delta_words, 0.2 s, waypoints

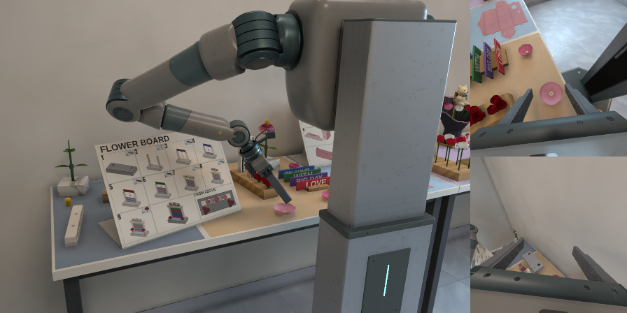R 201 101 1623, -91 35 21, 31 25 92, 128. L 163 513 1206, 59 80 10, 17 0 -99, 84. Base. Camera 585, 0 31 95, 100 -1 0

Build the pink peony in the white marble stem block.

R right 0 L right 3 down 8 near 1 B500500500
